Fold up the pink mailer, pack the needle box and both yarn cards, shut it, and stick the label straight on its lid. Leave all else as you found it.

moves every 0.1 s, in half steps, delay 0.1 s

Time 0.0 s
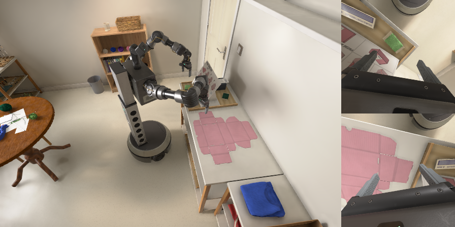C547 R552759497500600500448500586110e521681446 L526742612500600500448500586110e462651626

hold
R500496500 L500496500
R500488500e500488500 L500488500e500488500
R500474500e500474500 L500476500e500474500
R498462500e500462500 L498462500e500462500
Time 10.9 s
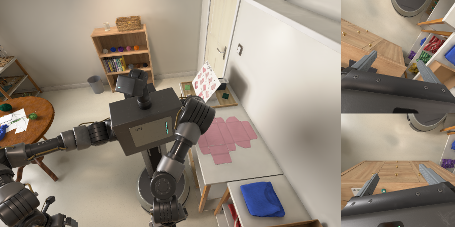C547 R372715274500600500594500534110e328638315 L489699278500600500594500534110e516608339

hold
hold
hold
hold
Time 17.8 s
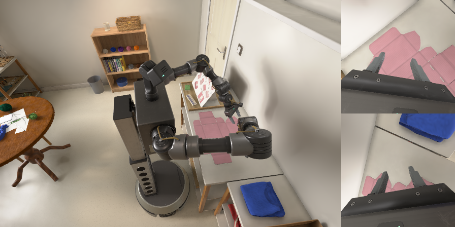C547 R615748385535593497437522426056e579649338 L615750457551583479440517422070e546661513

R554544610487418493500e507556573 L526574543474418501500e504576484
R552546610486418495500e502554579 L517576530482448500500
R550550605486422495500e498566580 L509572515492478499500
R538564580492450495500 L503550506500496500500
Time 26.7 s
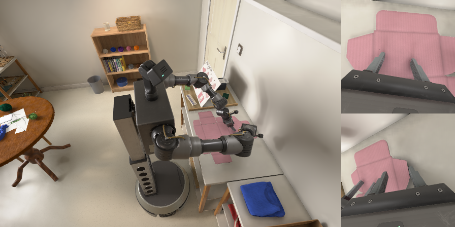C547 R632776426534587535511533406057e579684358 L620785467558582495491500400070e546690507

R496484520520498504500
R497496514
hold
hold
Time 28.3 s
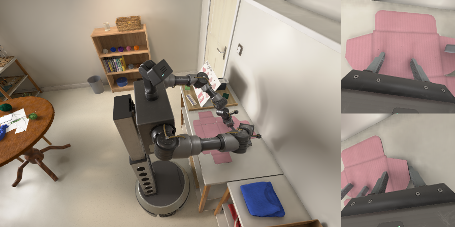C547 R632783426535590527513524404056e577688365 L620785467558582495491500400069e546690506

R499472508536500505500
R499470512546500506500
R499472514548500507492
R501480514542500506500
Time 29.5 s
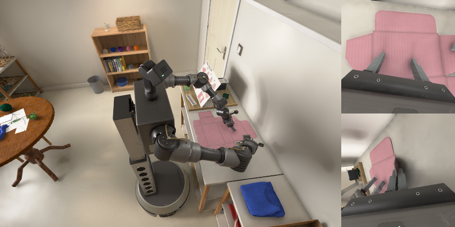C547 R632782430530571564510564424003e575699346 L620785467558582495491500400070e546690507

R500506502500500500500
hold
hold
R500504502 L498492496
R502502500 L493480493500504500500
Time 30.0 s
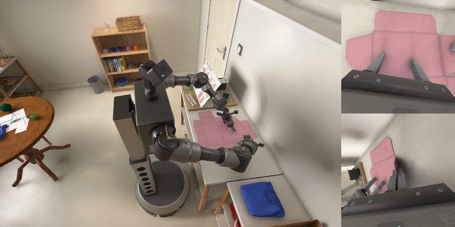C547 R632782430530571564510565424002e575699346 L620785467558582495491500400070e546690507

R503502490 L460480478499510492500
R504502476 L420492458495518485500
R508502459498498500500 L395500448494520483500
R512502443 L391500445494522483500
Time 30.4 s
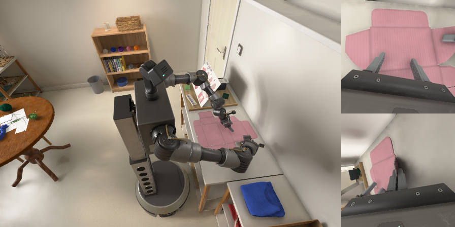C547 R633782428530570565510565425002e575699344 L612782462561579490485500401070e544688512

R515502431 L395502444494522483500e461544546
R515502425498498502500 L395502442494524481500e451564546
R513502427498496502500 L393504443494524481500e444578539
R512502437 L395500446494522481500e435590532
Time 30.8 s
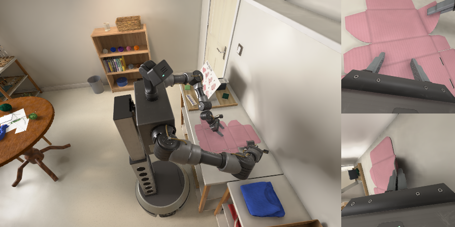C547 R636782415529570565511565425002e575698336 L590783450567570477469498405070e536696522

R509502453 L391502445494522481500e421606526
R507502469 L398500450494520481500e420604514
R502502484498498500500 L437500470497512488500e447568503
L477500490e478526500
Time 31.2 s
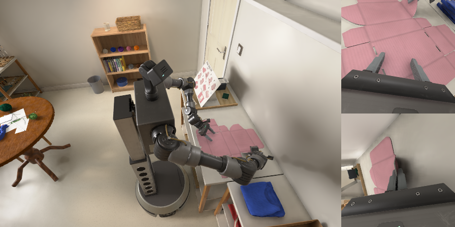C547 R638782405528571565512565425002e575697330 L568783439571561464454500411070e522715527

Le496506500
R502502500 L500502500
hold
B496500500
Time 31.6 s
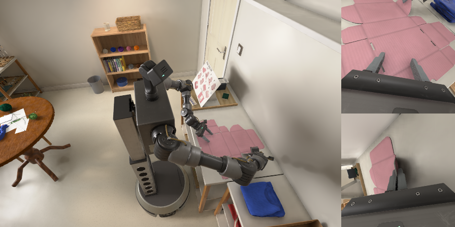C547 R638782404528571565513565425002e574697329 L566783438571559462453501412070e520719527

B483500500
B469500500
B463500500
B467500500
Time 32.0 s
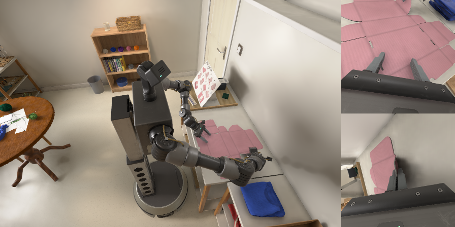C547 R633782403528570566512565425002e568696328 L560783437571559462453500412070e513719525

B479500500
R508506503500500502500
hold
hold
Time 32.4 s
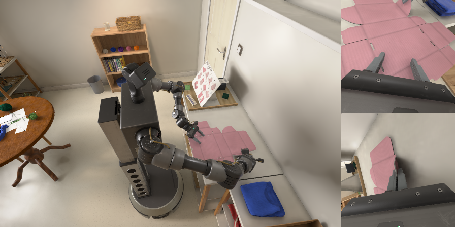C547 R621782401528571565513564424002e558697326 L549782434572559462453501412070e503719523

hold
hold
hold
hold
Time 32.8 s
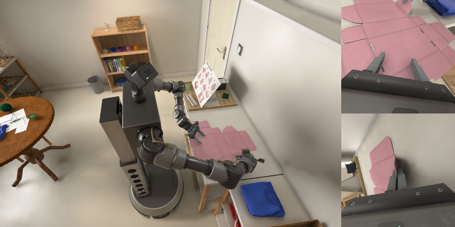C547 R622782401528571565512564425002e559697326 L549782434571559462453501412070e504719523

L502516502
R498498498500500498500 L502526504500502500500
R496482498501500486500 L500522502
R492460499507500471500 L502512502
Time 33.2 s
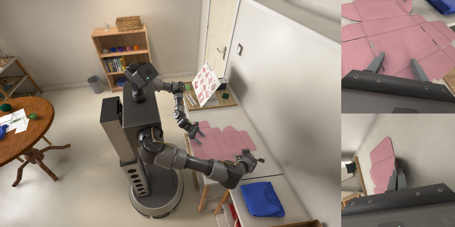C547 R622782401528570565513565425002e559697325 L550785435571559461452500412070e503720523

R484442496520496458500
R476434494535492451500
R467432491547484448500
R461432490553478447500
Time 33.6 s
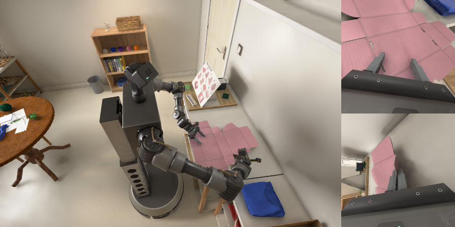C547 R619772400545552573532567433002e554698311 L550785435572558461452500412070e503720523

R453436489551472447500
R445440491546470444500
R439448490536472443500
R433456491526474444510
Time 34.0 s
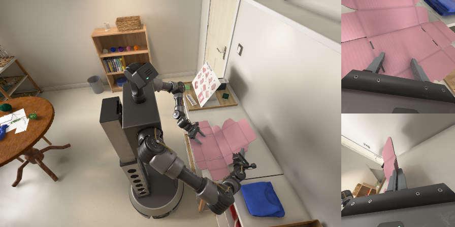C547 R610759397543506590566566464002e544712304 L550785434572558461452500412070e503720523

R428466497509472449509e494512503
R425478505492468455500
R422484500478462456500 L498512504
R416496496470460459500
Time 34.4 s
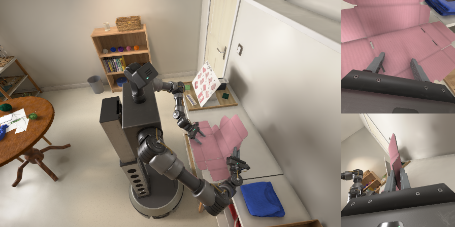C547 R597751395524486596591538483013e542715303 L550785434572558461452500412070e503720523

R414506492470456457500
R418514492474450453497
R422520492481442450500e525452508
R426524497485436450500e528462523
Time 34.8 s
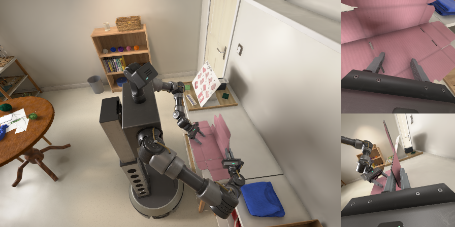C547 R580751393494502600600504506013e547700299 L550785434572558461452500412070e503720523

R432524497492430455500e536468546
R440522500498428460500
R454518502501436472500
R464514501500450480500
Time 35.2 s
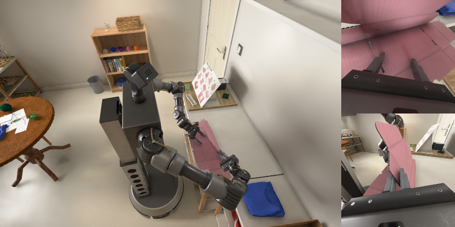C547 R566755391453516587583474549011e553694306 L550785434572558461452500412070e503720523

R478510500499470488500
R492504499500492498500 L498512502502500504500
R522490504506520521500
R550476507512544541504
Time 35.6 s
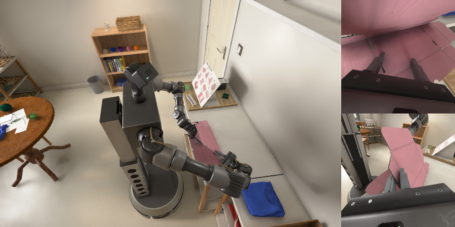C547 R561757391437520575567466566011e557692314 L550785435572558461452500412070e503720523

R576474507509562557500
R590476509502570562508
R597484511494570564500
R599492514490568563504
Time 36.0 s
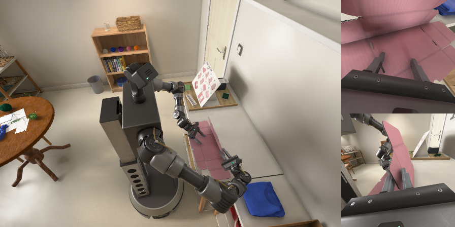C547 R574752393467499594594492533019e546706303 L550785435572558461452500412070e503720523

R599502516492562564500
R595512513496554560504
R585520514497548552500
R572522507496540542503
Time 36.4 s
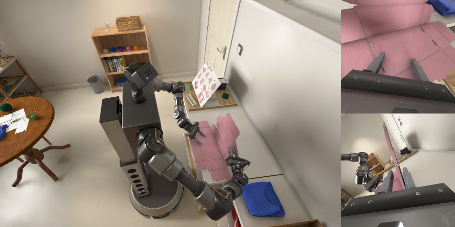C547 R593752396510499600593535491027e541710298 L550785435572558461452500412070e503720523

R544512480495526528500
R517498449494514516500
R503490430495508510500
R498488434495506510500
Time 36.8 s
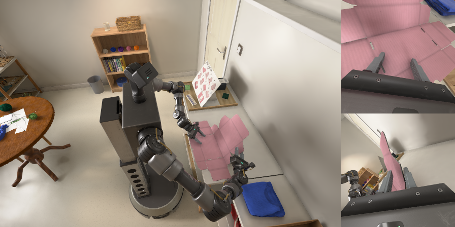C547 R602754392528506596580553473030e539710295 L550785435572558461452500412070e503720523

R500494460
R501498488
hold
hold
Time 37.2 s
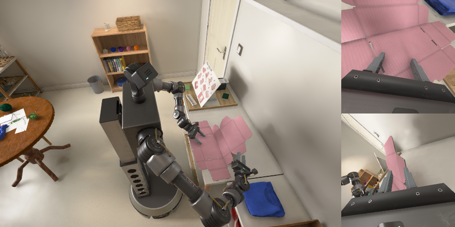C547 R602752383530509595577556470030e536706288 L550785435571558461452500412070e503720523

hold
hold
hold
hold
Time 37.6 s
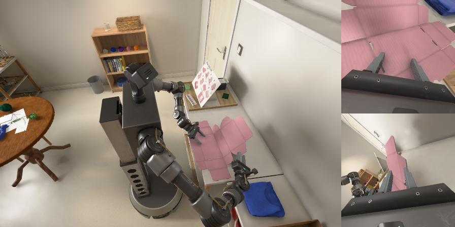C547 R602752383530509595577556470030e536706288 L550785435572558461452500412070e503720523

hold
R503524492490502517470 L498498502
R503544486481502532500 L500488500502500504500
R501542486481502532500 L506488497503492512500
R499530488484502523500 L511496493504486522500e542462486
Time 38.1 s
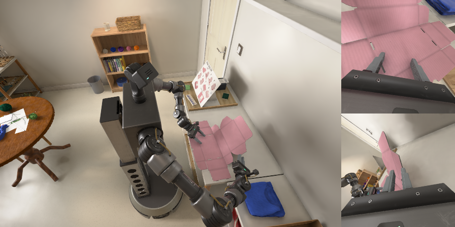C547 R603758382529521593569563464011e537704288 L550784435570560462453500412070e503719524

R497524490486502519500 L513502491503482528500e555452475
R499524490488502519500 L515502491505482531500
R499524494488502519500 L515504493505482531518e544472460
R498526496488502519500 L515504495507480531500e552472443
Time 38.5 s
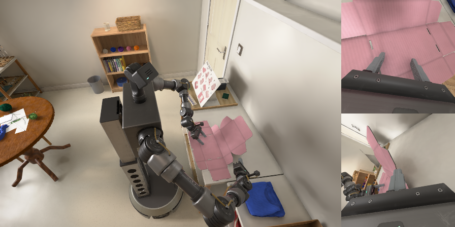C547 R602763380527533590559569457000e539701287 L553784433562573472464494407070e512711520

R496526498488502519500 L513504495507480533500e561462428
R496528496486502519500 L515502495507478535500e562454422
R494532497486502523500 L517504494508476539500e554458417
R492540501481502532500 L521504488511468551500
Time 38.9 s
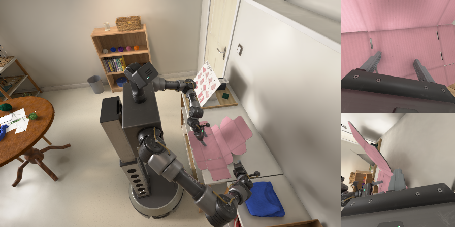C547 R602768379523545586548572450000e541699289 L556784432547587483480491402088e523704507

R485550507476502538500 L522506484512460563500
R485550511474504542500 L522504480513456570500e545452370
R483548512472504541500 L516504481510462559500e536446379
R483546514472502539500 L511510487507478533500e516472421
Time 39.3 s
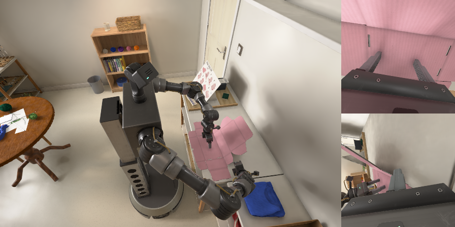C547 R599778380510563577527573437000e546697296 L561786428509600498511497401088e533697485

R478534520477502534500 L502520496e501502468
R469506529488502521500e517486528 L498516502e499508492
R465480527
R463474512
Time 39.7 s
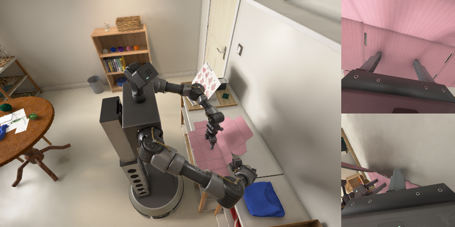C547 R593782385497573569511568428000e553695306 L562787427500600500517500402088e535693475

R463470506 L498512502500502500500
R463470508
R462470518
R459476530
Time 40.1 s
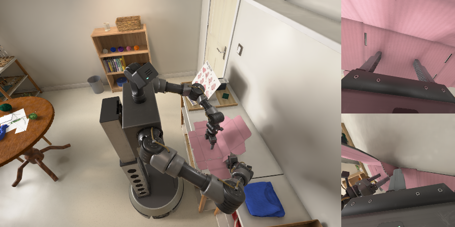C547 R586776387498573569512568428000e551691300 L562787427500600500517500401088e535693475

R464482539
R473488546
R483494547
R492500545
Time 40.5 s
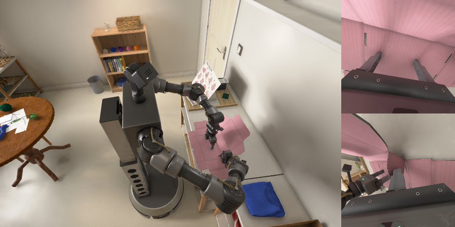C547 R579773395497573569512568428000e551691300 L562787427500600500517500401088e535693475

R500504542
R506508539
R506508523
R499500490
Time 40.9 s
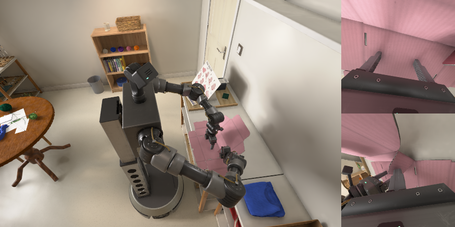C547 R579774403497573569512569428000e553693306 L562787427500600500517500401088e535693475

R498492458
R502494442
R510500441
R518504439
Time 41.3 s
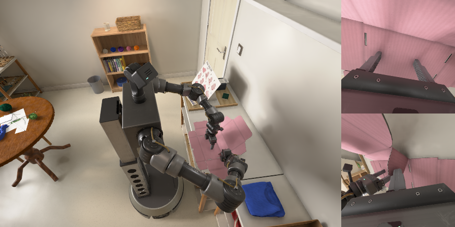C547 R579773395497572569512569428000e551692301 L562787427500600500517500401088e535693475

R502502442498500498500e482484462 L498506502
R453496447497500494500e467484443 L498492502
R411494461495500487500e456488431 L506476503500502496500
R387496483494502481500e457498442 L526462503501502488500
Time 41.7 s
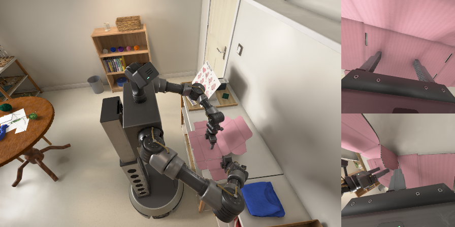C547 R574773383500574568514567427000e547689292 L562786427500600500517500401088e535692475

R385502509492502475500e467514465 L544460500502500482500
R387508525491502473500 L554460501504500478500
R392514538489502473500 L556464501504500478500
R399516546491502473500 L558464502504500478500
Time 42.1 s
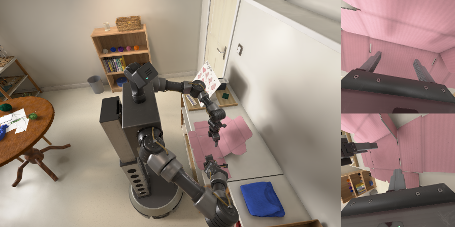C547 R551774385514576563524559423000e540692284 L571777428513599502517500401088e536687476

R406518557491502473500 L558472504502500478500
R413524570491502471500 L562486508504500478500
R427528573491502473500 L553500509504500482500
R439534568492502479500 L532502505501500488500
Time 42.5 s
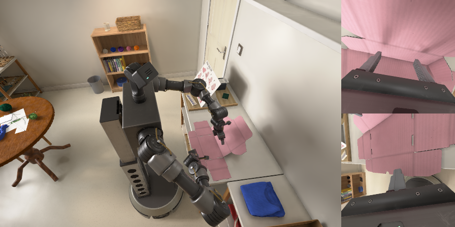C547 R532778398530576558534548419000e538710293 L583773429527596505517500401088e537683475

R454536562494502483500e392646554
R470530543497502488500e401612545
R488518519e439560524
Re477518506
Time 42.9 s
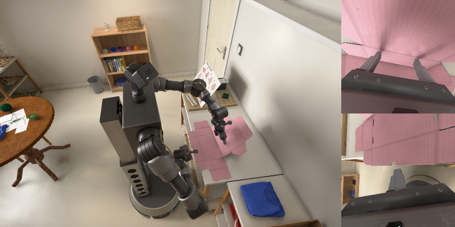C547 R522784409537575554538541417000e520738304 L585773429530595505517500401088e537683474

R508502499500500498500 L502502498
hold
hold
hold
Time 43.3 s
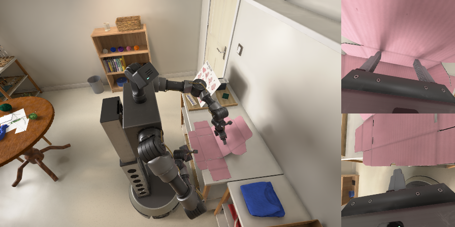C547 R523784409538575554538541417000e518740305 L586773429530595505517500401088e537683474

hold
R500500500
hold
hold
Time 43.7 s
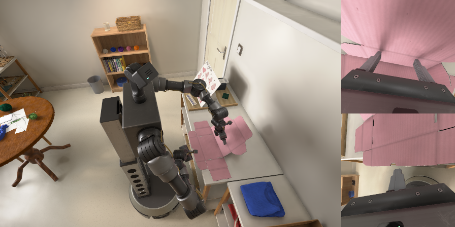C547 R523784409538575554538541417000e518740305 L586773429530595505517500401088e537683474

R500500502 L504506502
R500502502 L510514505
L514522503
R504502502 L516524504
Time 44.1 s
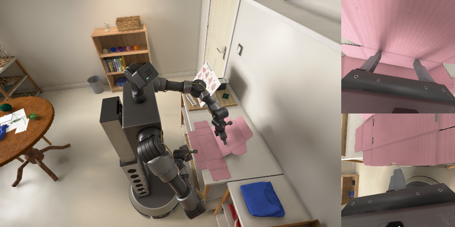C547 R523784409538575554538541417000e518740305 L587775430530595505517500401088e537684474

R527500507 L510518501
R549500509 L502504502
R544500506 L488480499
L472466497500500502500
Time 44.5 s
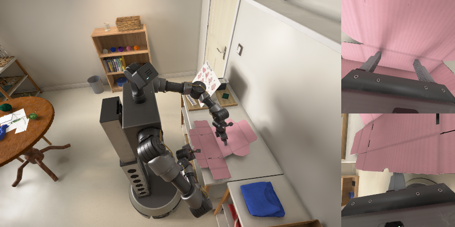C547 R530784410538575554538541417000e525735305 L588777430530595505517500401088e537686472

R500498500500500500500 L443478490498500516500
L419502486495500530500
L409520485494500538500
L409524485494500540500e499508494
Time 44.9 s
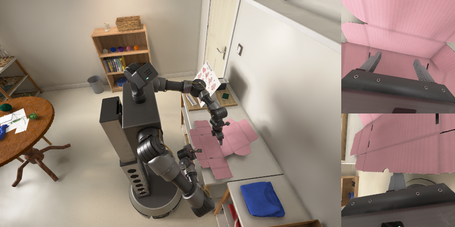C547 R530784410538575554538541417000e527733306 L576775428518598503517500401088e537684475

L407524485494500540500e499502492
L411526485494500538500e499502490
L441538490495500526500e497510488
L478548496e496520483
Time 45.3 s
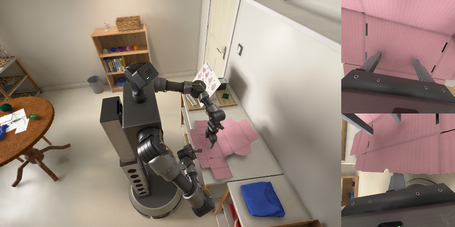C547 R530784410538575554538541417000e527733306 L558780425492600499517500401088e537686474

R500500500 L496544500
R502498500 L500532500
R508482501502506502500 L500520502
R518468500505510507500 L500514502
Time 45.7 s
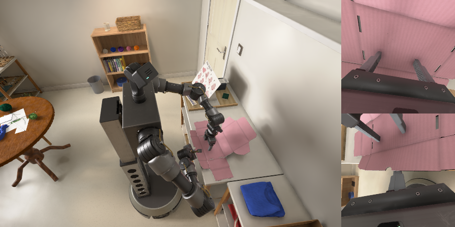C547 R530784410538575554538541417000e527733306 L557787424490599498517500401088e536689471

R526466501509514509500
R534470501509516511500
R538476502509516513500
R546480500509516511500
